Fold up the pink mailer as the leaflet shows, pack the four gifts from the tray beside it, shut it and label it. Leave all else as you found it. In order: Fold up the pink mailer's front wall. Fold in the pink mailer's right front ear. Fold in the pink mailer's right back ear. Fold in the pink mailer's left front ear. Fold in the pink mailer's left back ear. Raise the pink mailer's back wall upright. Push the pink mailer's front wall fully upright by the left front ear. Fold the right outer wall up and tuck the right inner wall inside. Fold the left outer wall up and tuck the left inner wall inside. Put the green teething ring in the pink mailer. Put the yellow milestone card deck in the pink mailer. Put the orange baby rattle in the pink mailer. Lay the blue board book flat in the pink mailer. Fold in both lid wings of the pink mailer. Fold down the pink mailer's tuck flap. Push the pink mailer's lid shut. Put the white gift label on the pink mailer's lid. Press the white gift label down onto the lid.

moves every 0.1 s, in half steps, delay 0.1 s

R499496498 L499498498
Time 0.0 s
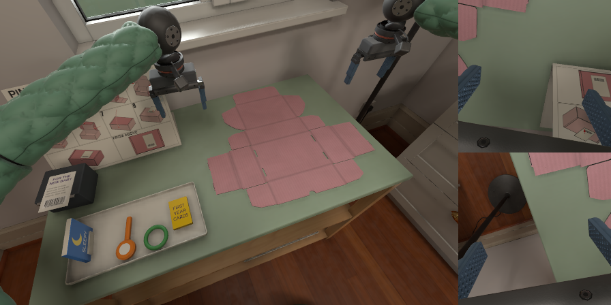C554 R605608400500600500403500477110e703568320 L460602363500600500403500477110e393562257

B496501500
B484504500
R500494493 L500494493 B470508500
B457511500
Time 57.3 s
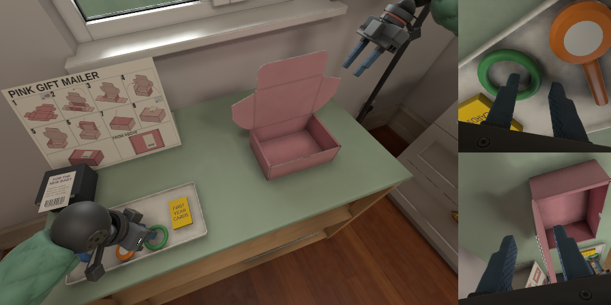C554 R584591388453587482528496404040e679573294 L436643289512597522412500547033e370578165

hold
L503492501
L507472503
L514446510500498500500
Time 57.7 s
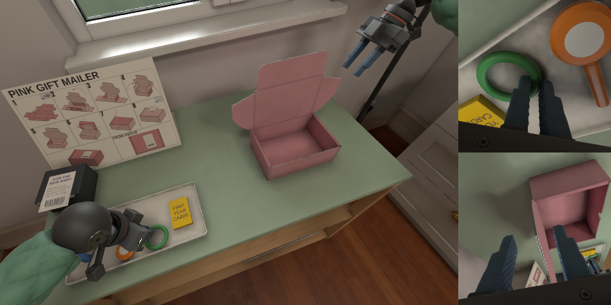C554 R584591388453587482528496404040e679573294 L436643289512597522412500547011e370578165

L533428528500488500500e512470550
L557424549500478500500
L579440568501470502500
L588464578500462500500
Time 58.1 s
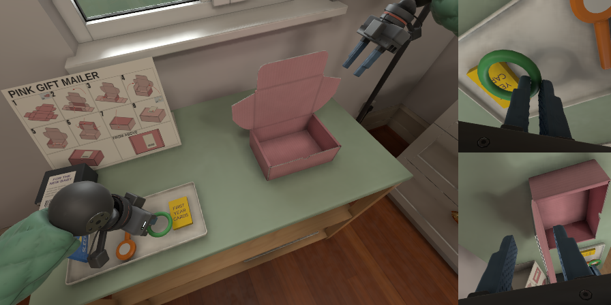C554 R584591387453587482528496404040e679573294 L442630296510597524408500539011e372572174

L591474583500458500500e555464636
L591474579500458500500e560464630
L594472579503458501500e569466629
L593472582503458501500
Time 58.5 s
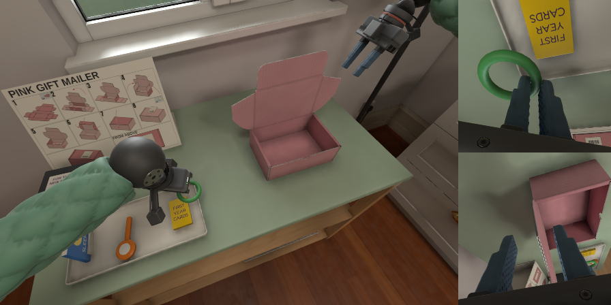C554 R584592388453586482528496404040e679573295 L461624313503597525400500510011e382564200

L594474579500458500500
L597476577500460500500e591478619
L600482568503470501500e594480608
L608486558503482501500e591490598
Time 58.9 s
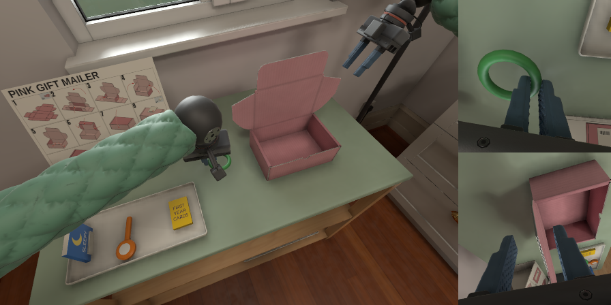C554 R584592388453586482528496404040e679573294 L482619332494597524402500479011e399557225

L613492547e593498592
L615496539e591502583
L615500536502500499500e596506580
L618502532e598510574
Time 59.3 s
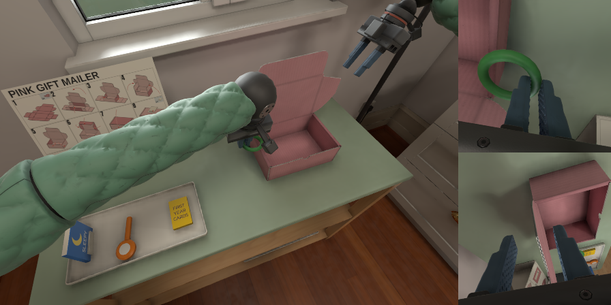C554 R584591388453586482528496404040e679572294 L506617344492597524404499471011e418554244

L621508516e596512568
L613516497e585512556
L593520481
L561516476
